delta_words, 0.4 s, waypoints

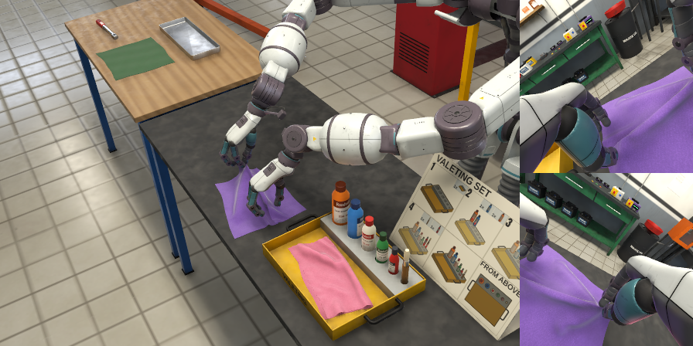R -162 1194 1550, 0 100 0, -91 0 -40, 4, tips 17 57 152, 30 69 155, 6 94 154. L -89 1229 1364, 0 100 1, 91 -1 41, 40, tips 22 -28 153, 29 -88 154, 6 -88 154. Base. Camera 1288, -6 63 78, 100 9 0

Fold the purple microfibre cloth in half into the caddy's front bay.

R down 1 close 4t505509497i499490496m500500500 L right 2 down 26 away 13 cw 1 close 8t500496500i501503500m501503500 B500500500
